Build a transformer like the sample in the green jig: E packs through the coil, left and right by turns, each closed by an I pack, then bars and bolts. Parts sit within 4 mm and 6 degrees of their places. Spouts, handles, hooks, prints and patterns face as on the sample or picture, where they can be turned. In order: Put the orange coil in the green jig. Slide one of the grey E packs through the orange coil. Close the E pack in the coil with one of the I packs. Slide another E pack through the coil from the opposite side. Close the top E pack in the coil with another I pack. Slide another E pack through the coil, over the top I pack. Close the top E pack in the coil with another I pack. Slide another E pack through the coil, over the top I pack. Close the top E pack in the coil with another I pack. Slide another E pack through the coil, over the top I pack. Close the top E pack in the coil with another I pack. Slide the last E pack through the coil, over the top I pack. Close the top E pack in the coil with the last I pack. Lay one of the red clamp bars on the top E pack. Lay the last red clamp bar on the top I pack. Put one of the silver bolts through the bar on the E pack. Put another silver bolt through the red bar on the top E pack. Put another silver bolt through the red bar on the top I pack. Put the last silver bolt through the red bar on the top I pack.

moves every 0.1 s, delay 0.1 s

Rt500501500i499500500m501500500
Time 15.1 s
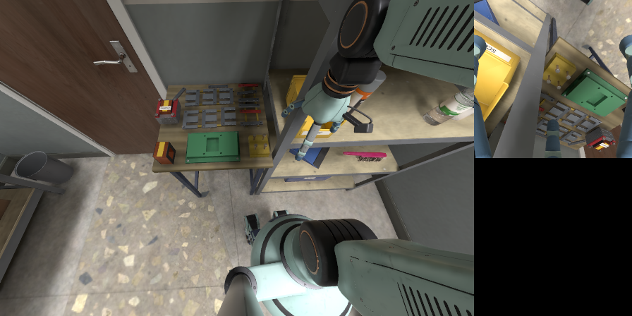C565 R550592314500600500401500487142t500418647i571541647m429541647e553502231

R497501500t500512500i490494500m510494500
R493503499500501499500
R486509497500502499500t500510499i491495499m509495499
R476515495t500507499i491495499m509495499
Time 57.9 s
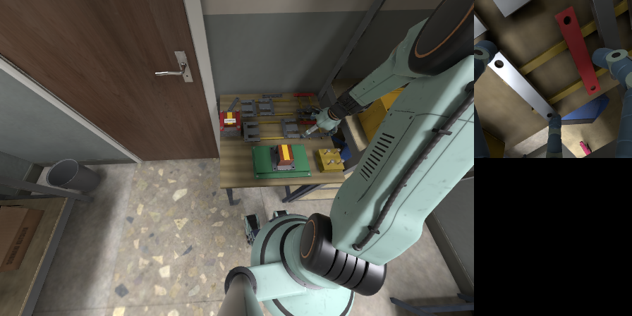C565 R594654361499597525583488554112t500429647i547527648m444536647e571523299

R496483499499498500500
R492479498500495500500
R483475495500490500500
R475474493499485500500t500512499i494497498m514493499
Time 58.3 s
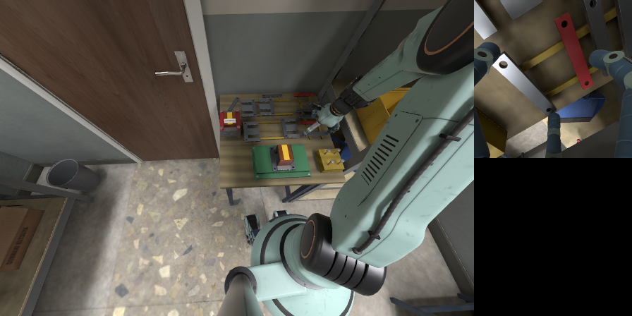C565 R592647360498597524581488557102t500436648i545526648m447529648e569519295

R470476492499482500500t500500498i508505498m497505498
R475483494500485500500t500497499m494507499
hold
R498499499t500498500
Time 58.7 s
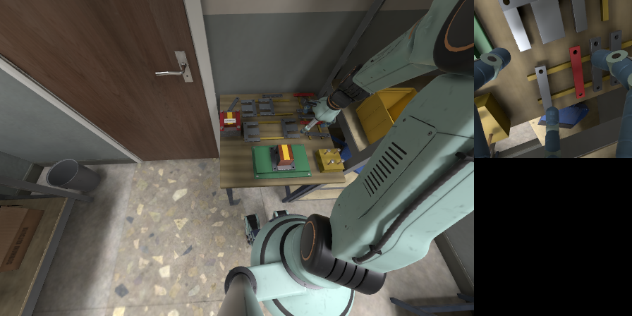C565 R581637357493597523566487574099t500441647i549528647m451528647e563514287

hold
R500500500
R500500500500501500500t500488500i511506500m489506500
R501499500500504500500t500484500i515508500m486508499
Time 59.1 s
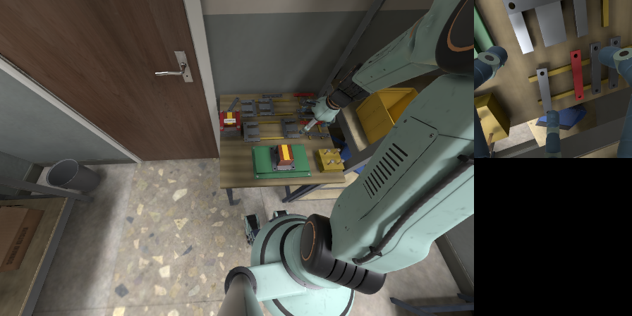C565 R580637357492597522565488575106t500439647i552531646m447530647e563513287

R504501502500508500500m488507499
R509505503500512500500t500494500
R517510505500515500500t500498500
R524514508500517500500
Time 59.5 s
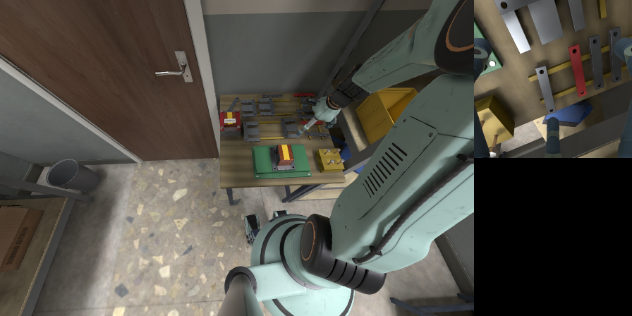C565 R582638358495597523573488567138t500423647i567538646m434538646e563514288

R528517509499517500500
R529517510499515500500
R523514508500512499500
R515510505501508499500
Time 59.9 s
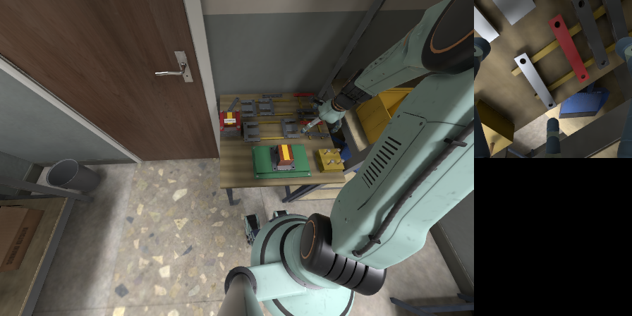C565 R594645361500597523587489547139t500422647i567538646m433539646e568519295

R508505502500504499500
hold
hold
R500503500501500500500
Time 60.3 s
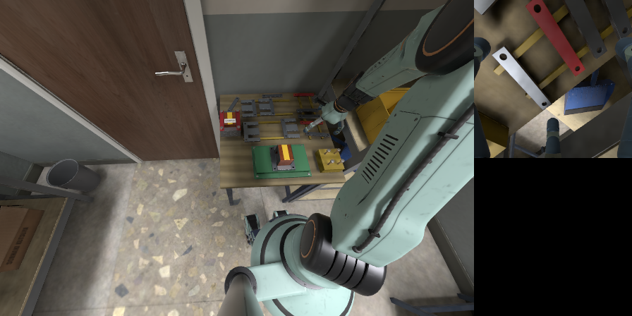C565 R598647363503597522591488540139t500422647i567538646m433539646e570521297

R500507500
R500511500
R500513500
R500513500
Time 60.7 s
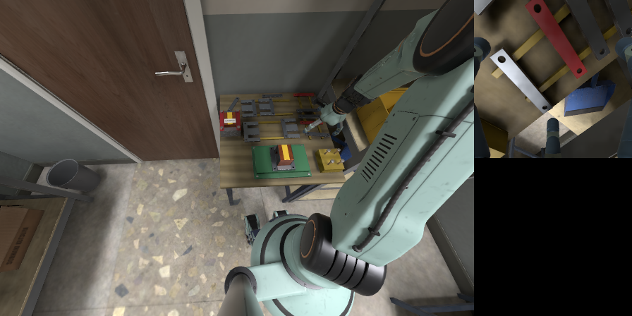C565 R598650363503597523591488540139t500422647i567538646m433539646e571522298

R500509500t500507500i494497500m506497500
R500504500501500500500t500514500i489494500m511494500
Ri489494500m511494500
Rt500500501i498499500m501499500
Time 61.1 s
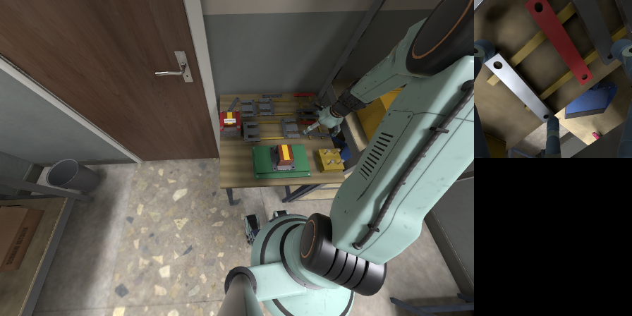C565 R598654363503597524591488540126t500429647i561535647m438536646e572524301

Ri499499501m505494502
Rt500503502i494497502m509491503
Rt500508502i490495502m512491503
Rt500510502m509492502
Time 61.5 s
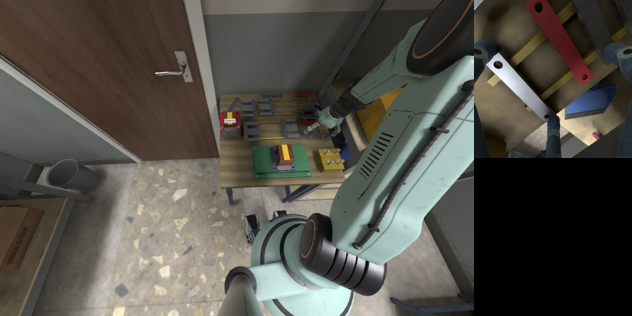C565 R598654363503597524591488540122t500427647i556532647m441535647e572524301

Rt500514501i492495500m510490501
R500495500m509488501
R499488500t500511501
R495481499500498500500t500510501m510486501
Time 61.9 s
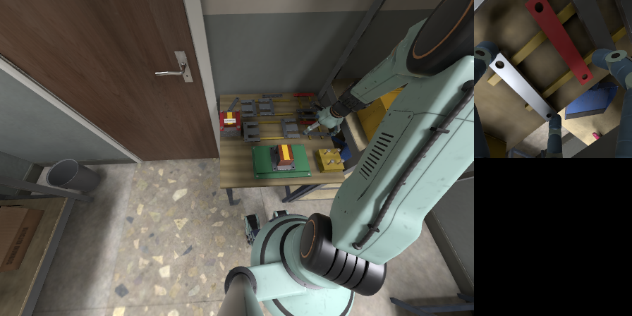C565 R598653363502597524591488540111t500430647i546527648m443537647e572524300

R490477499500494500500
R480476498499489500500
R470476497499484500500m509485501
R465478495500482500500
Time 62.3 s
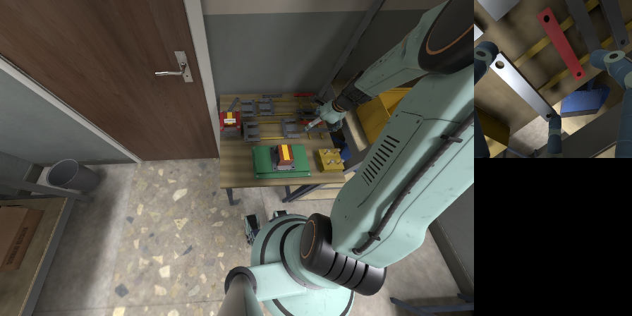C565 R595646362501597524588488546111t500430647i545526648m443537647e568519294

R464482494500481501500
R463485494499481501500
R463487494499481500500
R462488493500481500500
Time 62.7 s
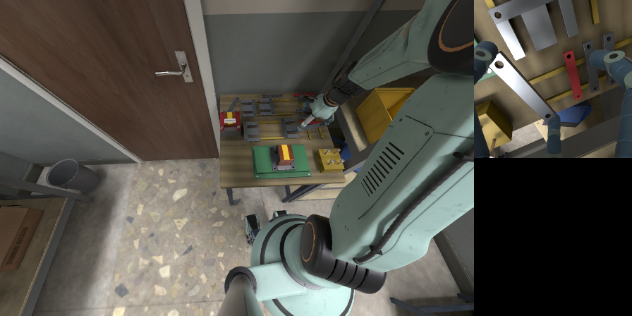C565 R578636360494597523570488570111t500430647i545526648m442536647e561514288

R463490492500481501500
R462492490500481501500
R462493490499481500500t501511501m509485501
R463495489499481500500
